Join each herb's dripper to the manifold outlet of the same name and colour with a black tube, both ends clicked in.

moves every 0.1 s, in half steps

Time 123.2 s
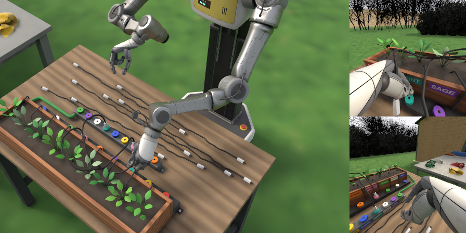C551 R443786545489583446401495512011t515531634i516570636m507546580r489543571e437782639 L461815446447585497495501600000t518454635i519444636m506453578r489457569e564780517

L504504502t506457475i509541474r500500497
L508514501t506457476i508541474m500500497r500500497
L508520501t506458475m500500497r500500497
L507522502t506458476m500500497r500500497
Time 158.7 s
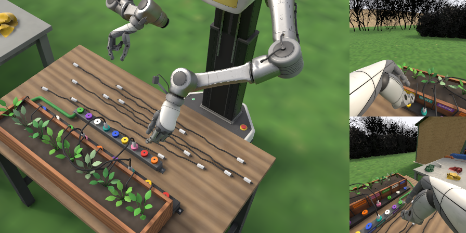C551 R443765545489583446401495512011t515531634i516570636m507546580r489543571e437762639 L480769446447585498496500600012t515469634i517429636m507453580r489456571e593706481

R498502504504498502500t500502500i500498500 L505498511496502495500t500498501i499502500
R494508505511496505500 L513502521496504488500t500495499i500508498m500500499
R486518505520492507500 L521506532494506482500t500500501i500502499m500499500
R479526505527488510500 L529508540494510475500t500501500i500499500m500500501
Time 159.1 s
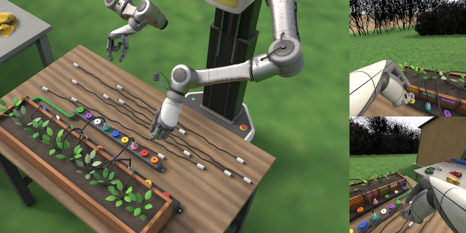C551 R441768546488588454401490508009t516533634i516569636m507547580r489543571e436760639 L484770451455589496499504600008t516467634i517433635m507453580r489456571e593705481

R476532505530484510500 L536506543492510469500m500500501
R475534506531484512500e473470500 L542502544490512465500e490466497
R476536508532484514500e475468496 L546496543490512465500e492464496
R476536508534484512500 L551492540490512465500e493466498
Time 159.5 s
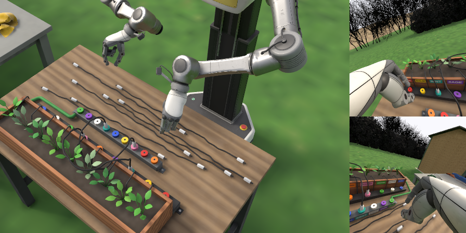C551 R435777548484595474402481493008t516533634i516569636m507547580r489543571e431755639 L494771459476597492509510599010t516468634i517431635m507453581r489456571e593699480

R475536506534484512500 L553490536491510464500e496466498
R476536505534484512500 L552492531491510464500e492468499
R478536506532484514500 L550498528492510466500e489474498
R476534508531486512500 L545504524491512467500
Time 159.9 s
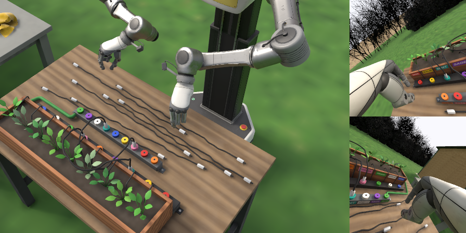C551 R430785550476597495406476476008t516533634i516569636m507547580r489543571e427750637 L505771465499599486519514597010t516468634i517431635m507453581r489456571e593692480

R476538508533486511500 L542520517490512465500
R476536505534484512500 L534532510490512465500
R476538505532484514500e493478480 L531550505491510464500
R478540506532484514500 L527556500491510464500
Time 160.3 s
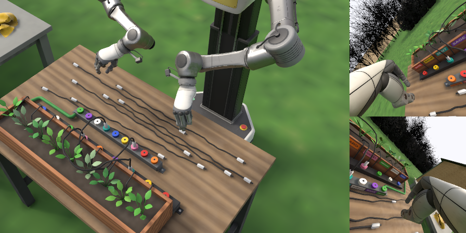C551 R424793551467593516412475460008t516533634i516569636m507547580r489543571e425747634 L513779466522595479531514594010t516468634i517431635m507453581r489456571e588693480

R478538506533484511500 L525558497490510465500
R479540508533484511500 L525560497489512468500
R478540506532484514500 L525562497491512467500e457530509
R479540508532484514500 L526562496491510467500e454532511
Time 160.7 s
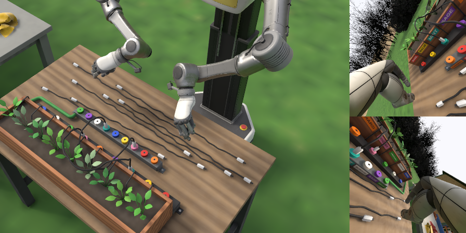C551 R419801553456583533419479445008t516533634i516569636m507547580r489543571e425745630 L519791464542585469542512590010t516468634i517431635m507453581r489456571e580699481

R478540506533484511500 L526560496489510468500e453540514
R476540508533484511500 L528562497491512467500e459542515
R477540509532484514500 L528562497491512467500
R479540508532484514500 L528562497489512468500
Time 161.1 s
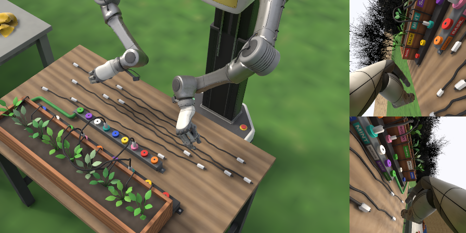C551 R413810555444569546428487432008t516533634i516569636m507547580r489543571e426744626 L525804463558571460551507586010t516468634i517431635m507453581r489456571e572707484

R479542508533484511500 L526564498489512468500
R477542509531486512500e512502472 L528562497489510468500e458554528
R479540508531486512500 L528562497491510467500
R480536510528486512500 L525556497492510471500e478560528
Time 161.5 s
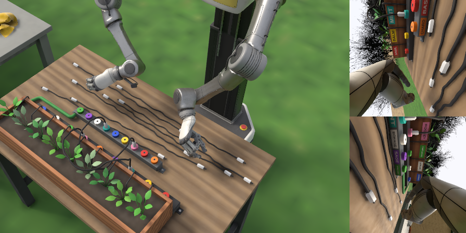C551 R407818557434552554436498423008t516533634i516569636m507547580r489543571e428745620 L531817461569552451558500581010t516468634i517431635m507453581r489456571e565718489

R488528507520488507500 L519542499494508478500e496556522
R492516506514492505500 L514526499495506486500e503544515
R498506504507496502500 L508512501
L504502502499502498500
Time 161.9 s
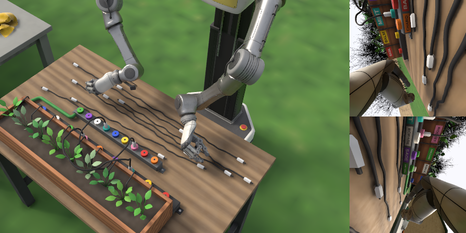C551 R405821558429544555440503420008t516533634i516569636m507547580r489543571e430747618 L533822461572545447561497579010t516468634i517431635m507453581r489456571e565727492

hold
hold
B499501500
B493506500
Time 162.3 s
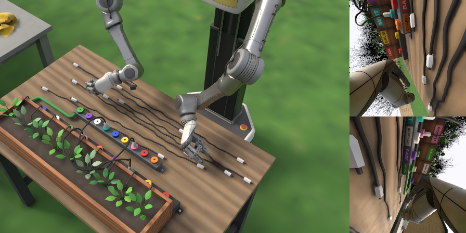C551 R405821558430545555440503420008t516533634i516569636m507547580r489543571e430747618 L533822461572544446561497579010t516468634i517431635m507453581r489456571e565727493

R503498500 B482514499
B470524499
B461532499
B456536499
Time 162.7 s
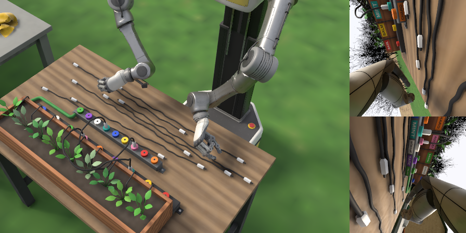C551 R422821562430545555439503420008t516533634i516569636m507547580r489543571e443747622 L549821465572544446561497579010t516468634i517431635m507453581r489456571e578727496

B456535499
L497502500 B461531499
B471523499
B484513499
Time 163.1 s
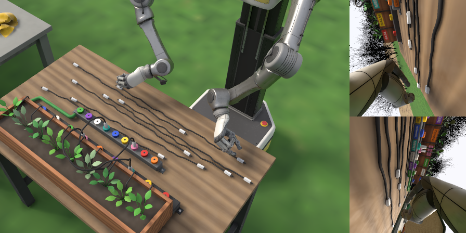C551 R441821567430544555439503421008t516533634i516569636m507547580r489543571e464747627 L568822470571545446562497579010t516468634i517431635m507453581r489456571e598727501

hold
hold
hold
hold
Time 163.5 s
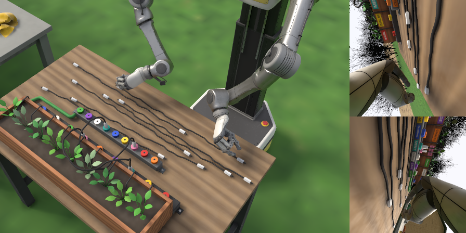C551 R439822567430545556439503421008t516533634i516569636m507547580r489543571e465747628 L566822469572544446562496579010t516468634i517431635m507453581r489456571e599727501

hold
hold
hold
hold
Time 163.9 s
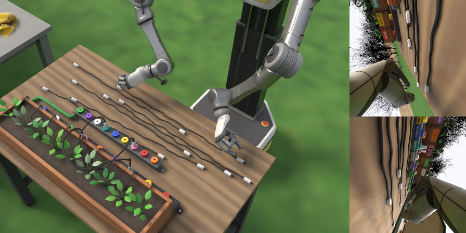C551 R440821568430545555439503421008t516533634i516569636m507547580r489543571e465747628 L567822469571544446562497579010t516468634i517431635m507453581r489456571e599727501

hold
hold
R495528506 L509510499
R487556512 L515522497
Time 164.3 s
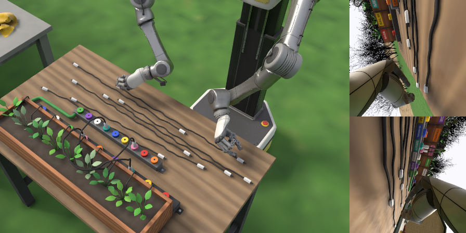C551 R439825568430545556439503421008t516533634i516569636m507547580r489543571e466748628 L568823469572544446561497579010t516468634i517431635m507453581r489456571e599728501

R488556511500498500500 L516528495e514530509
R496536505500498500500 L512524493e521534509
R505520506500504500500 L515524494500498500500e519532509
R511510512500508500500 L514522495
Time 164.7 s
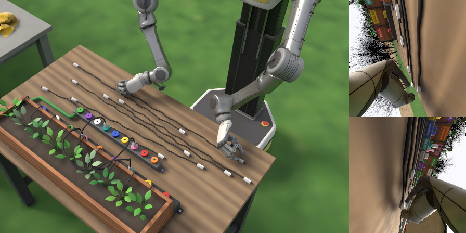C551 R438833570431544557438503422008t516533634i516569636m507547580r489543571e470752627 L571829468572544447561497579010t516468634i517431635m507453581r489456571e603734503

R512502513500510500500 L509520499
R512500513500510500500 L506516501
R511500512500508500500 L504514502501500502500
R511502512500506500500 L503510500
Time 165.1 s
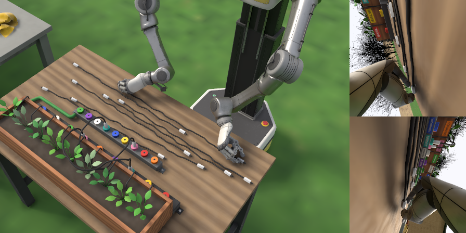C551 R441833572434544561433504426009t516533634i516569636m507547580r489543571e472754627 L572833467572545447561497580010t516468634i517431635m507453581r489456571e604737504

R507506510i500500499 L500506500
R504512505 L501504502
R498510497 L500508500
R495506494 L500514500e499522513
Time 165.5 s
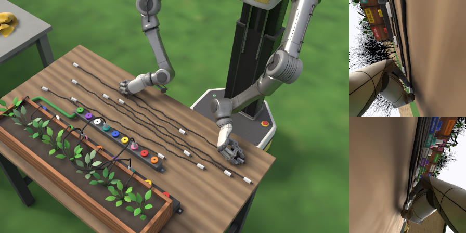C551 R441836572435544562432504426008t516533634i517568635m507547580r489543571e473756627 L572835467572545447561497579010t516468634i517431635m507453581r489456571e603738505

R495502494 L500512500e505524514
L501506502e509520509
R500504500i499503501 L501504502500500500500
hold
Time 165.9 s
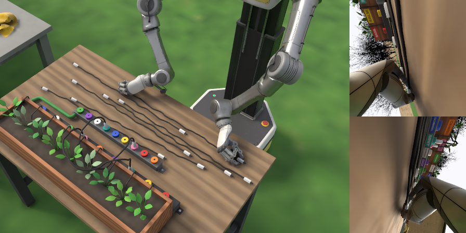C551 R441836572435544562432503426008t516533634i517566634m507547580r489543571e474756626 L572836467572544447561497580010t516468634i516432635m507453581r489456571e605742507

Rt500502500 Lt500498500i500501500
Rt501505500i500499501 Lt501495500i501504500
Rt501505500i500498501
Rt501505500i500498501 Lt501496500i501505500
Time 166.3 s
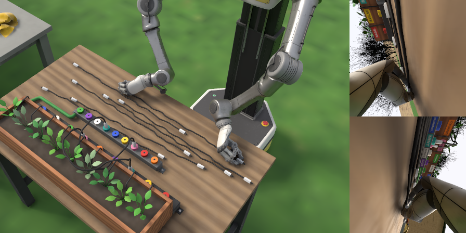C551 R440835572435544562432503426004t516535635i517565635m507547580r489543571e474756626 L571836467572544446561497579005t516464634i516433636m507453581r489456571e605742507

Rt501506498i501496499 Lt501496500i501505500
Rt502517494i503487495m500500497r500500497 Lt500501500i501504500
Rt503526489i505477489 Lt501491497i502511496m500500498r500500499
Rt503527489i505475488m500500496r500500497 Lt502480493i504521492m500500496r500500497
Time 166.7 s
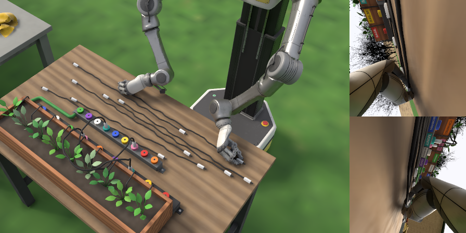C551 R439834572434543562432502427000t517539634i523564635m507547577r489543569e474756626 L571836467572544446561498579002t516462634i517435636m507453579r489456571e605742507

R507508502t503527489i502475489m500500497r500500497 L504502502t503473489i506528487
R510502500t502526490m500500497r500500497 L500492503t502474489m500500497r500500497
R506478498t503526489i505475489m500500497r500500497e486484498 L498478507t502474489i505528487m500500497r500500497
R509458499t501523491i504478491m500500497r500501497e479476498 L494458509t502478491i504523490m500500497r500500497
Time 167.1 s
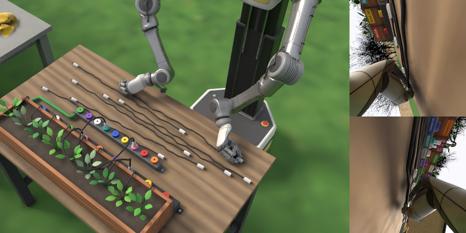C551 R441833571435544562433503426000t517539634i517564635m507547573r489543565e472755626 L571833468572545447561497579000t517461633i517436635m507453575r489456566e605740506

R510448497t500514495i503486495m500500497r500501497 L494448512t501486495i503516494m500500497r500500497
R510452497t499512496i502488496m500500497r500501497 L494450509t500488496i502513495m500500497r500499497
R508466497t500515495i503485495m500500497 L496466508t501485495i503516494m500500497r500499497
R504480499t499513495i502486495m500501497r500501498 L498482504t501487495i503514495m500500497r500499497
